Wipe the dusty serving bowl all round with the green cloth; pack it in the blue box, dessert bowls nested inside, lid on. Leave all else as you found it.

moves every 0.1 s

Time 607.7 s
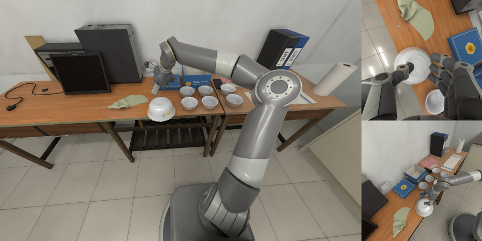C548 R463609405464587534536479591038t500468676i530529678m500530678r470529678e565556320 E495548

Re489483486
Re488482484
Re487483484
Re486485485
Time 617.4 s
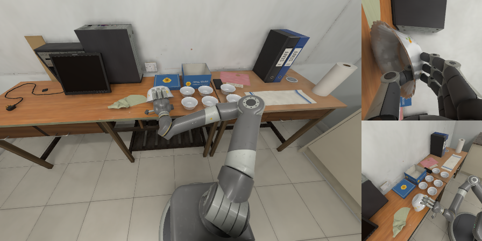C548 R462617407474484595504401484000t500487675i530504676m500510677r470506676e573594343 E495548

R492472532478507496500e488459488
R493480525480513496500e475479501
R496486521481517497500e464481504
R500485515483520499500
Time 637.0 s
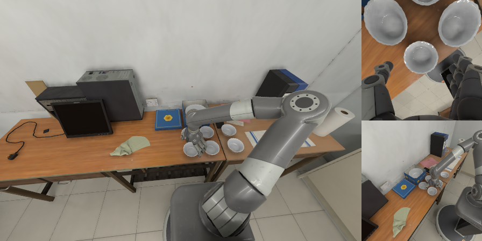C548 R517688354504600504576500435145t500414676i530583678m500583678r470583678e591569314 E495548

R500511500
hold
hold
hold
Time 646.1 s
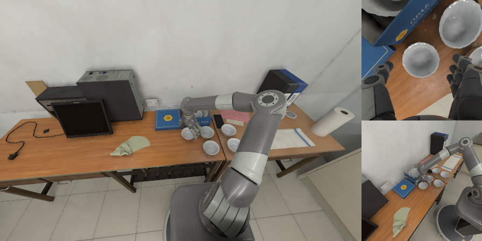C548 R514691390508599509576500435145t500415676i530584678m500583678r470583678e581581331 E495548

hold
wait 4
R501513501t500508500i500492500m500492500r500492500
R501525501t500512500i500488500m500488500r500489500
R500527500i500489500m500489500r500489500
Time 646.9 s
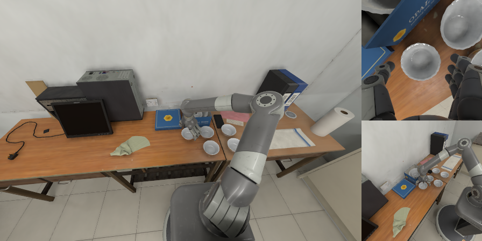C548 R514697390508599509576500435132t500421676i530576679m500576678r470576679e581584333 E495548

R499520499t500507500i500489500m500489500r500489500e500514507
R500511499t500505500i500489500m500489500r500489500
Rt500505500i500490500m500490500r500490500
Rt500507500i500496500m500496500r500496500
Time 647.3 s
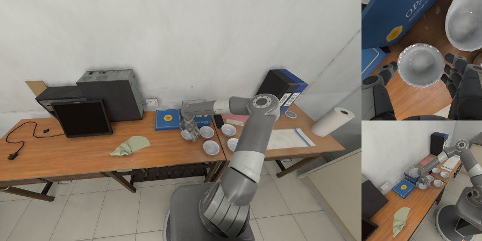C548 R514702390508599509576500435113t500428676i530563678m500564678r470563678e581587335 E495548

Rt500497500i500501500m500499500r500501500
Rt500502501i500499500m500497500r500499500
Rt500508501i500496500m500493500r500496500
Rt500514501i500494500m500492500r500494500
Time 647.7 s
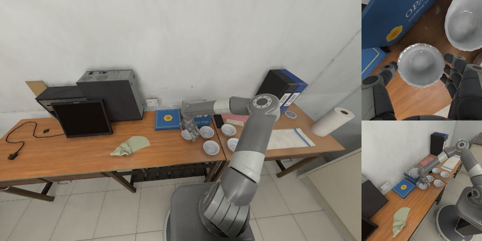C548 R514702390508599509576500435112t500429676i530561678m500564678r470561678e581587335 E495548

Rt500512501
Rt500516501i500491500m500485501r500492500
R500497500i500490500r500493500
R500486500m500484501r500493500
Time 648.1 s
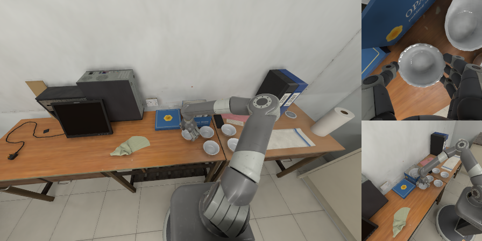C548 R514702390508599509576500435110t500430676i530559678m500564678r470556678e581587335 E495548

R500472500t500516500m500485500r500495500
R500458500i500492500m500486500r500496500e500477487
R500449500t500515500i500493500m500487500r500497500e500474484
R501446500t500513501i500494500m500489500r500498500e499472482
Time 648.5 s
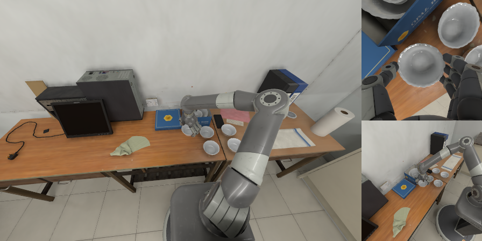C548 R514685390508599510576500435110t500430676i530558678m500563678r470555678e581577329 E495548

R501447503t500511501i500495500m500490500r500499500e497475483
R505455515t500509501i500496500m500491501r500500499e496485490
R510465529t500508501i500497500e495496500
R515481541t500507501m500492501e495508511
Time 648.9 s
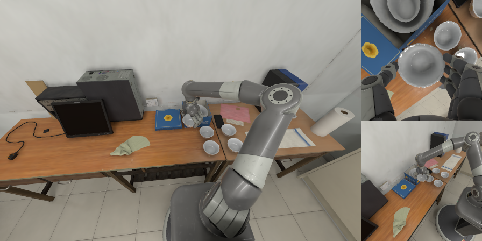C548 R517665397508599509576500435111t500430676i530559678m500564678r470556678e580570325 E495548

R518494548t500506501i500497500m500492500r500500501e494518518
R518500550e492522521
R518501550m500491500e490523521
R519500550t500509501r500498500e487524522
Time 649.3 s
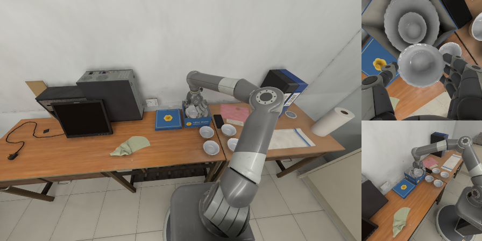C548 R524663418507599508576500435111t500429676i530558678m500563678r470556679e576579333 E495548

R519501550t500510501e484525522
R518501548t500511501i500496500r500498500e481525522
R516504543t500510501
R510510528
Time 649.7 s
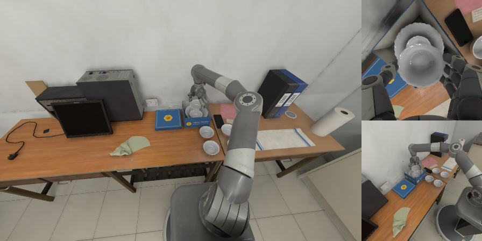C548 R531664437507599508576500435111t500429676i530558678m500563678r470556679e568591343 E495548

R505515514
R502510505
Rt500509501i500497500
Rr500499500
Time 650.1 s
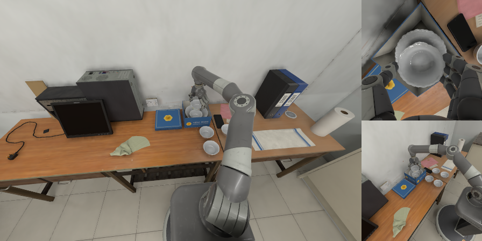C548 R533669443507599509576500435111t500429676i530558678m500563678r470556679e566594345 E495548

Rt500508501
R500502500
R500511500
R500523500i500498500
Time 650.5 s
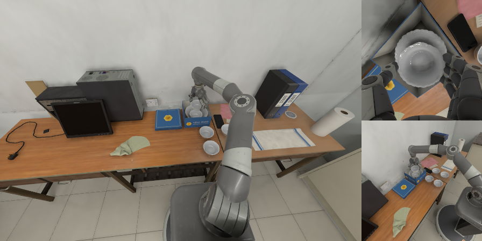C548 R534671443508599509576500435111t500429676i530558678m500563678r470556679e567595346 E495548

R500534500m500492501
R500541500
R500539500
R500533499e503518504
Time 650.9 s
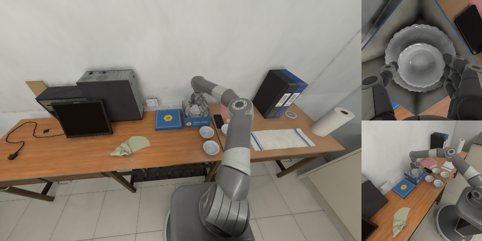C548 R534688443508599509576500435111t500429676i530559678m500563678r470556679e567603347 E495548

R499524499e503516503
R500516500t500509501i500497500m500491500
R500508500
hold
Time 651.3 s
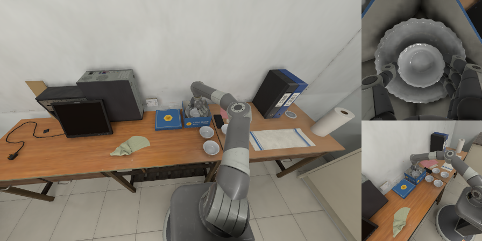C548 R534696443508599509576500435111t500429676i530558678m500563678r470556679e568608348 E495548

hold
hold
R500501500t500504500i500499500m500496500
R500502500t500499500i500499500m500500501r500499500
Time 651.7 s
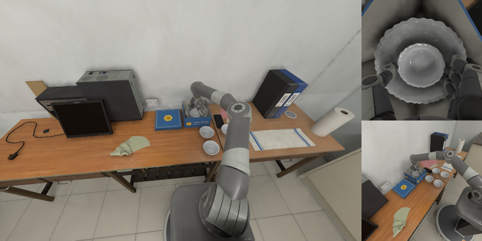C548 R533696443508599509576500435112t500429676i530559678m500563678r470556679e568608348 E495548

R500500500t500498500i500502500m500501500r500502500
R500495500t500498500i500503500m500503500r500503500
R500484499t500497500i500505500m500504500r500505500
R500472499t500495500i500510500m500508500r500513500
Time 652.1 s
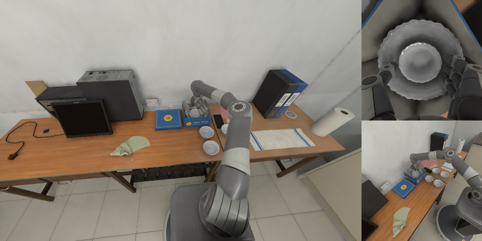C548 R533691442508599509576500435118t500426676i530562678m500567678r470559679e568606348 E495548

R500459500t500490500i500517500m500514500r500520500
R501453497t500488500i500516500m500514500r500521499
R504459484t500493501i500514500m500511500r500514499
R508470469500500499500t500496500m500505500
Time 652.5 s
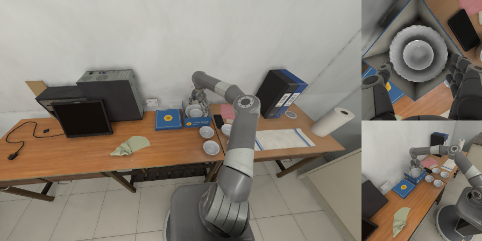C548 R535673438508599510576500435145t500415676i530582678m500583678r470582678e570595344 E495548

R511483458e533472472
R512495452500500500500r500501500e536476468
R513501449500500500500e533477466
R513501448500500499500e529477465
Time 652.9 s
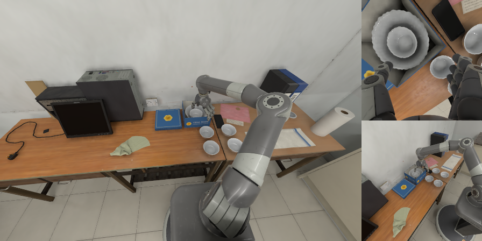C548 R540670417509599512576501435146t500414676i530584678m500583678r470583678e585582330 E495548

R512500448e525479466
R512501449500500499500e522480465
R513501449t500501500e520481463
R513501448e518482462
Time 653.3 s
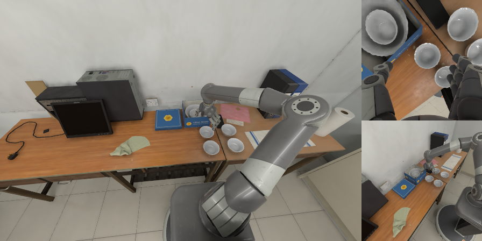C548 R546670394511599514576501435146t500414676i530584678m500583678r470583678e595572313 E495548

R512501448499500500500e516483461
R512501449500500499500e514484460
R512500449e513485458
R512502449500500500500e512488458
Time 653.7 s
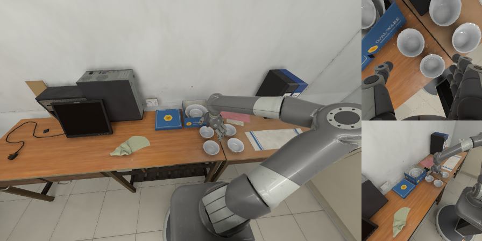C548 R551671371512598515576501435145t500415676i530584678m500583678r470583678e602565295 E495548

R511511454500500500500e511494465
R510522462e510501477
R506533478e509511498
R502540492e508519517
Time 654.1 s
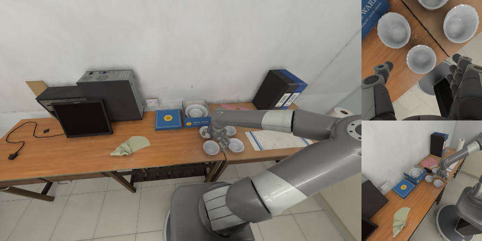C548 R555680358512598515576501435145t500415676i530584678m500583678r470583678e607565285 E495548

R499535499e506518520
R499524500e504513515
R500512499500500499500e502507508
hold
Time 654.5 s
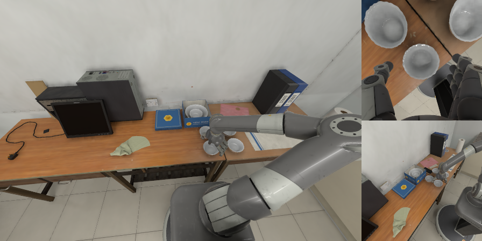C548 R554691357512598514576500435145t500415676i530584678m500583678r470583678e609572291 E495548

hold
hold
R500513500t500504500i500497500m500496500r500496500
R500525500t500512500i500489500m500488500r500488500
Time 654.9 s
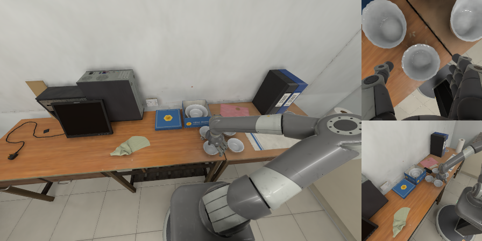C548 R554695358512598514576500435141t500417676i530582679m500581678r470581678e609573293 E495548

R500526500i500489500r500488500e506518513
R500520499t500509500i500490500m500489500r500489500e506517509
R500511499t500505500i500490500m500489500r500489500e503509505
Rt500505500i500489500m500489500r500490500
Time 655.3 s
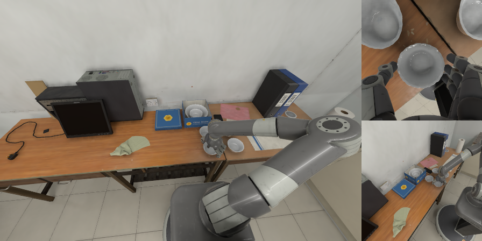C548 R554702357512598514576500435115t500427676i530567679m500566678r470565678e611579297 E495548

Rt500506500i500491500m500496500r500496500
Rt500498500i500496500m500501500r500497500
Rt500500501i500501500m500499500r500499500
Rt500505501i500499500m500494500r500496500
Rt500513501i500496500m500492500r500494500
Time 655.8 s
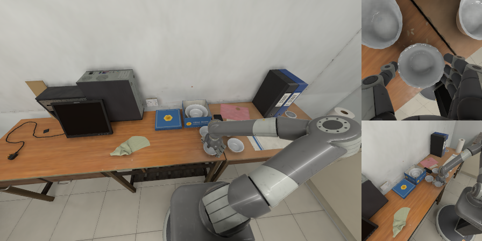C548 R554702357512598515576500435112t500429676i530562679m500564678r470560678e611579297 E495548

Rt500514501i500495500m500491500r500493500
Rt500516500i500491500m500487500r500491500
R500498500i500491500m500485500
R500487500t500515500i500491500m500484500
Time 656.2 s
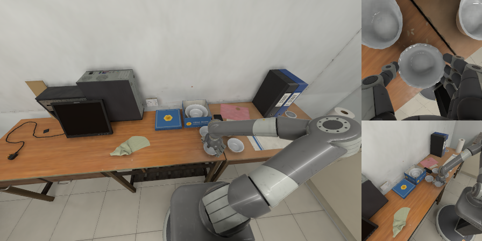C548 R554701357512598514576500435110t500431676i530559678m500564678r470555678e610579297 E495548

R500473500t500516501
R500459500t500515501i500493500m500486501r500496500e493474478
R499451500t500513501i500494500m500489501r500497500e492472472
R500448500t500511501i500496500m500490501r500498500e490472470
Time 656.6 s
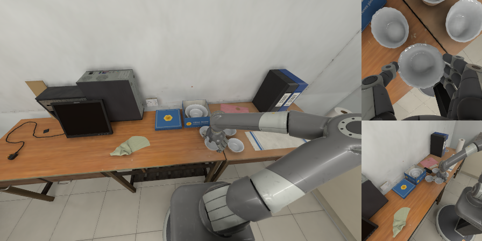C548 R554686357513598515576500435110t500430676i530559678m500564678r470555678e607568288 E495548

R499449502t500510501m500491501r500499500e490475473
R497454513t500509501i500497500e489482488
R494462526t500508501m500492501r500499500
R490478539i500497500m500490500r500499500
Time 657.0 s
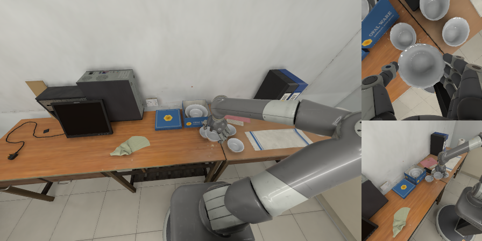C548 R552664365513598515576500435111t500430676i530559678m500564678r470556678e602559283 E495548

R488492548e489506540
R488499551e490513545
R488500550e488514543
R487499550m500492501e486515541
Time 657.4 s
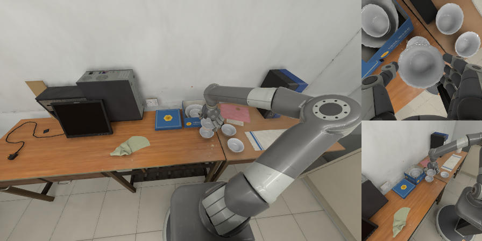C548 R547664387512598513576499435111t500430676i530559678m500564678r470555678e596564301 E495548

R487500551e485516539
R488500551e484517538
R488500550e482518536
R488500550t500509501m500490500e480520535
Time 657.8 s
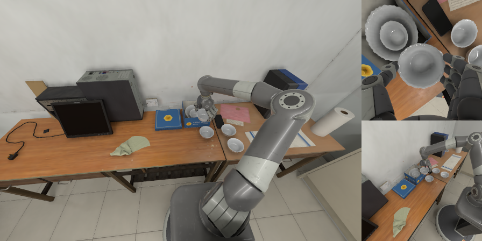C548 R541664410512598513576499435111t500430676i530559678m500564678r470556678e588572319 E495548

R488500550e477521534
R488499551e474522533
R488500550e472524532
R489501547m500492501
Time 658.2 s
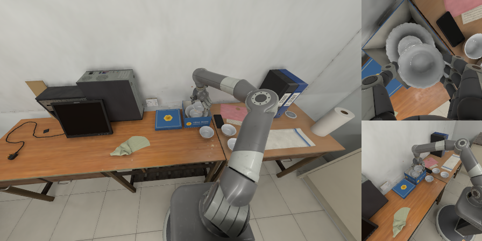C548 R536664429512598513576499435111t500430676i530559678m500564678r470555678e576582335 E495548

R490504542
R494510528
R498514514
R501510504m500490500
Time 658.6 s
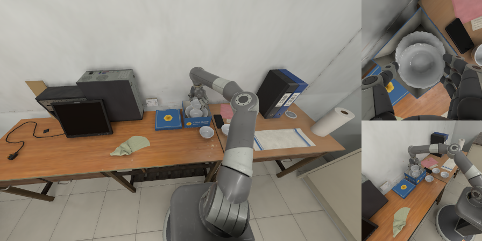C548 R533668442512598514576499435111t500430676i530559678m500564678r470556678e566591344 E495548

hold
hold
hold
R500510500m500491501
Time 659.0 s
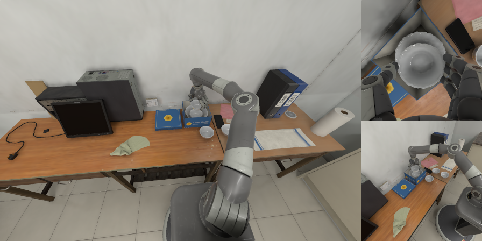C548 R533669442513598514576500435111t500430676i530559678m500564678r470555678e567591344 E495548

R500521500
R500533500
R500537500e505520505
R499536500
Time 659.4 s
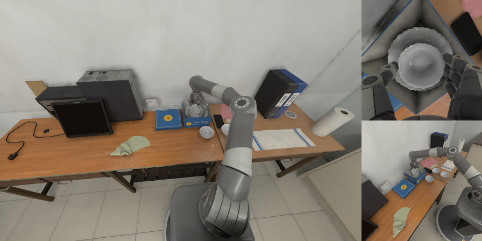C548 R533684442513598514576500435111t500430676i530559678m500564678r470555678e568597345 E495548

R500530500
R500522500
R500515500
R500507500
